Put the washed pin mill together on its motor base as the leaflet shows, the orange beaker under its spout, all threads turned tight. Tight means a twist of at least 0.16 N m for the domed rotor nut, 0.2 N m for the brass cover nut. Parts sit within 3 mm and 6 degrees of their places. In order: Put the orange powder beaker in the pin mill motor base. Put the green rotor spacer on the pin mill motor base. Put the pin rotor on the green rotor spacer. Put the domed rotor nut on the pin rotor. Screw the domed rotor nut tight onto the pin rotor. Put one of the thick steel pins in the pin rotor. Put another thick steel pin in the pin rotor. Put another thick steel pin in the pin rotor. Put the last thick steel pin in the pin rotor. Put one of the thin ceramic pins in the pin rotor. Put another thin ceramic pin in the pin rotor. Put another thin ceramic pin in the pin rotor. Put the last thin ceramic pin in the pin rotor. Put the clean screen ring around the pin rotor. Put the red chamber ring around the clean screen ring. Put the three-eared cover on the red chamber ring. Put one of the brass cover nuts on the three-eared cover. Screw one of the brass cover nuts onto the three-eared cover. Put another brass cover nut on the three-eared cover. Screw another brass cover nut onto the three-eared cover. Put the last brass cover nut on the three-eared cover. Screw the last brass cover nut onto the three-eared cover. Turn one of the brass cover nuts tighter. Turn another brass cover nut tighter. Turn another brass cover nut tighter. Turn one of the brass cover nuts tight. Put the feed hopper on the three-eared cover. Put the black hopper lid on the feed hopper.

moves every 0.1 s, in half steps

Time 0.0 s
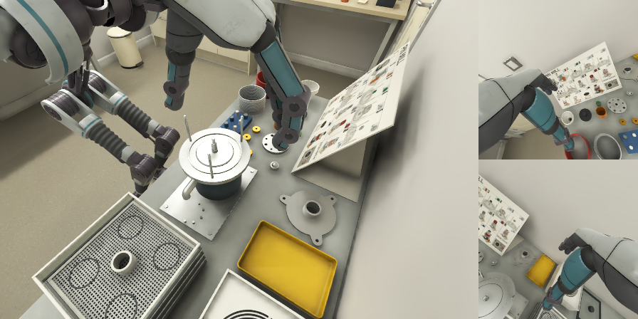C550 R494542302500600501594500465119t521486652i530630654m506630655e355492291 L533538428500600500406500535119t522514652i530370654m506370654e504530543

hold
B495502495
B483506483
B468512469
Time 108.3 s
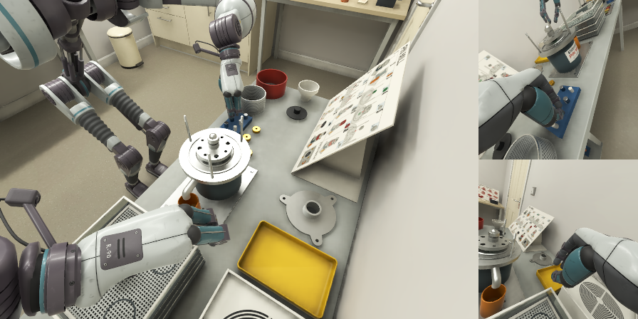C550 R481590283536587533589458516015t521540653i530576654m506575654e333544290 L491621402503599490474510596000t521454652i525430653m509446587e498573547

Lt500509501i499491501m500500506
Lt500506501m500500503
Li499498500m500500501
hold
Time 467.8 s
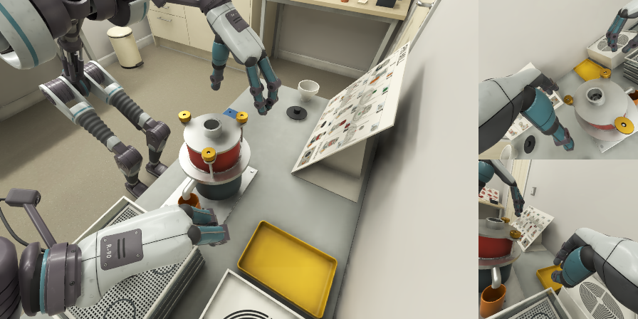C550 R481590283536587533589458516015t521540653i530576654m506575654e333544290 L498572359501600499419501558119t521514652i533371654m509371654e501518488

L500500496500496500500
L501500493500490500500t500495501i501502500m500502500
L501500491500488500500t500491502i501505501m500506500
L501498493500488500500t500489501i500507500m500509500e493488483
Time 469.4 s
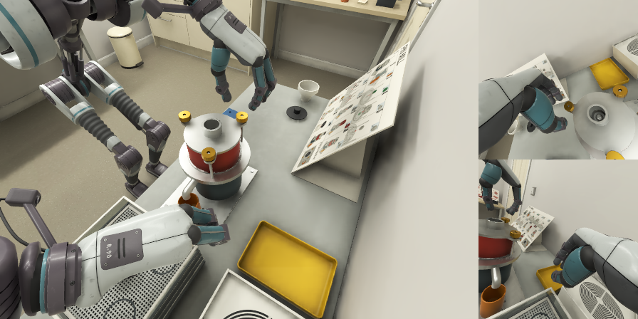C550 R482590283536587533589458516015t521540653i530576654m506575654e333544290 L499571355501600499404501527043t521474654i533411655m509410655e497513476

L500500496500486500500t500499500m500501500
L501500493500488500500t500494499i500504499m500502499
L500500496502488499500t500498500i500501500m500501500
L500498496500486500500
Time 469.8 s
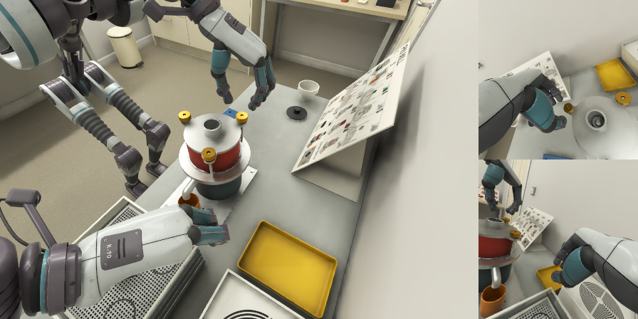C550 R482590283536587533589458516015t521540653i530576654m506575654e333544290 L499571354501600499402501518036t521470653i533414654m509413654e496513472

L500498496500486500500
L500500496500486500500e490490482
L500500496500486500500
L502498495502488499500
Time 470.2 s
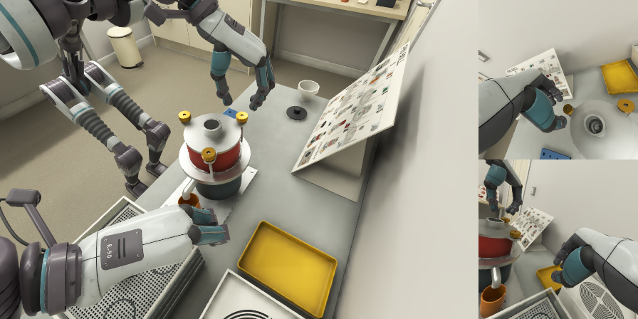C550 R482590283536587533589458516015t521540653i530576654m506575654e333544290 L499571353501600499400501507037t521471654i533413655m509413655e494511469

L499500494502488499500
L500500496500486500500
L500500496500486500500
L502500495500486500500
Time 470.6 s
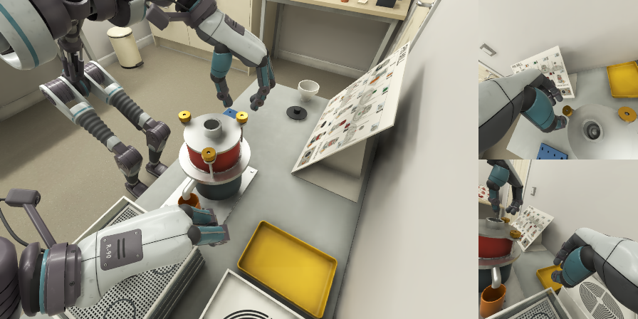C550 R481590283536587533589458516015t521540653i530576654m506575654e333544290 L499571352500600500400500498037t521471654i533413655m509413655e493511465

L500502496500488500500
L502502495500488500500
L500502496500486500500
L500502496500486500500
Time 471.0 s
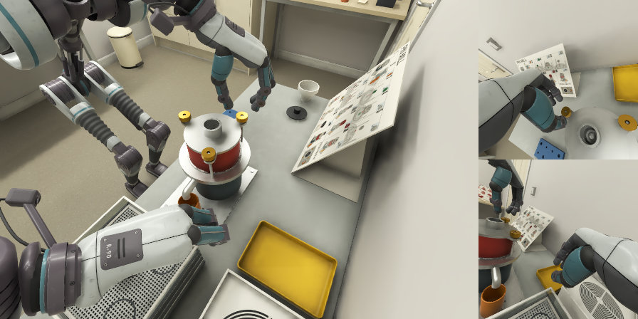C550 R482590283536587533589458516015t521540653i530576654m506575654e333544290 L499571351500600499401500488037t521471654i533413655m509413655e492512461

L500502496500486500500
L500502496502488499500
L500504496500488500500
L500504496500486500500e490494482
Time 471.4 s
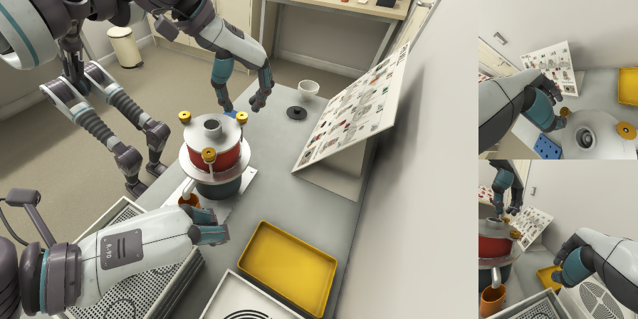C550 R481590283536587533589458516015t521540653i530576654m506575654e333544290 L499572350500600500402500480037t521471654i533413655m509413655e491512458

L500510496500488500500
L500516496500492500500
L501526497
L502530499500498500500
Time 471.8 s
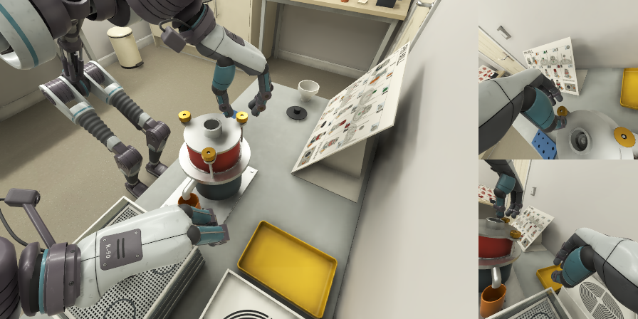C550 R481590283536587533589458516015t521540653i530576654m506575654e333544290 L499574349500600500404500472037t521471654i533413655m509413655e490513455

L502522499
hold
hold
hold
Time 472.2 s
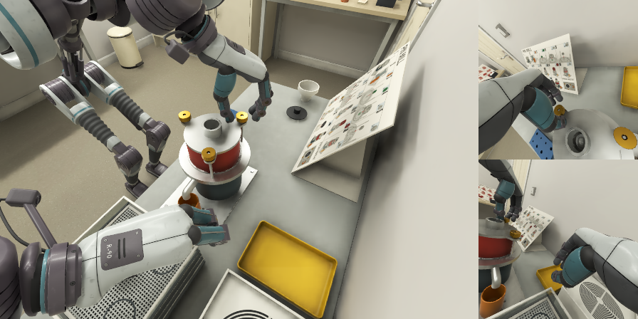C550 R482590283536587533589458516015t521540653i530576654m506575654e333544290 L500578349500600500404500472037t521471654i533413655m509413655e490515455

L498502501t500499500i500501500m500501500
L497504499t500498500i500502500m500502500
L497502499502502499500t500494500i500506500m500505500
L500500500502506499500m500505500
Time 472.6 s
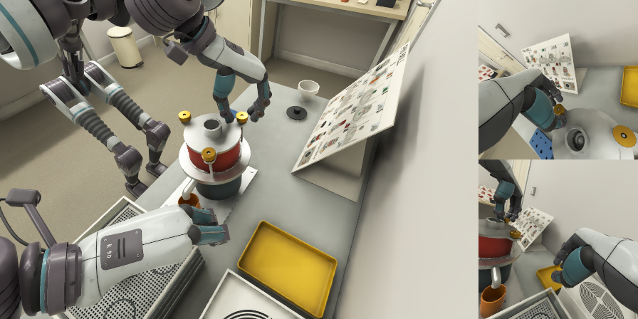C550 R482590283536587533589458516015t521540653i530576654m506575654e333544290 L499578349500600500404500472035t521470654i533415655m509414655e490515454

L500500500500506500500t500495500i500506500m500505500
L500500500498506501500t500495500i500506500m500505500
L500500500500506500500t500495500i500506500m500505500
L501500502500506500500t500495500i500506500m500501500
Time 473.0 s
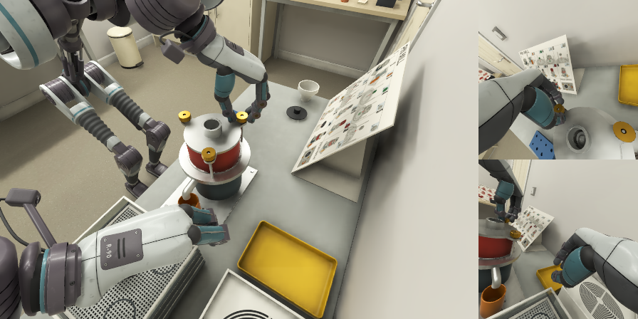C550 R482590283536587533589458516015t521540653i530576654m506575654e333544290 L499578349500600500403500477020t522463654i533423655m509421655e491515456

Lt500498499i500502499m500501499
Lt501485495i499507497m500507497
L500500500t502474491i498512495m499513495
Lt502473491i498513496m499513495
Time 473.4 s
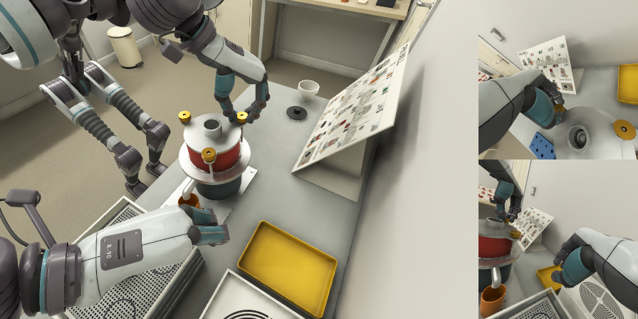C550 R481590283536587533589458516015t521540653i530576654m506575654e333544290 L499578349500600500402500478016t522461653i534425654m509423654e491515456

Lt502474491i498513496
Lt502472490i497514495m500512495
L500498500500506500500t503472489
L500498500500518500500t503471489i497515495m500512495
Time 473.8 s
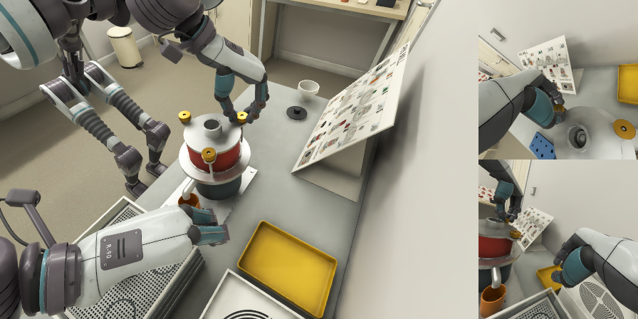C550 R481590283536587533589458516015t521540653i530576654m506575654e333544290 L499578349500600500402500480015t522460653i534425654m509424654e491515456

L500498500500534500500t503470488m500513494
L501498502500550500500t503468487i497516494m499514494
L503498501500560500500t504466486i497517493m499515493
L502498499498562501500t504464485i497518493m499516493
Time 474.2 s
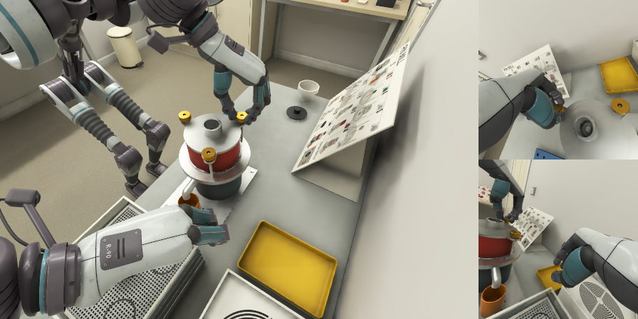C550 R481590283536587533589458516015t521540653i530576654m506575654e333544290 L499578349501600501401501512014t522460653i534425654m508424654e495516465

L502498499498562501500
L502498499498562501500
L502498499498562501500
L502498499498564501500
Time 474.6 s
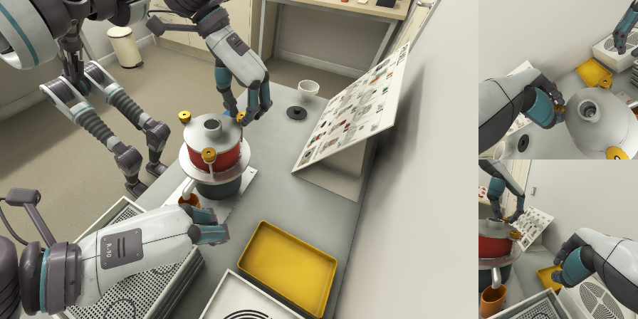C550 R481590284536587533589458516015t521540653i530576654m506575654e333544290 L499578349501600500413501549014t521460653i534426654m508425654e500522477

L502498499498564501500
L502498499498562501500
L501498497501562502500
L501500497501564502500
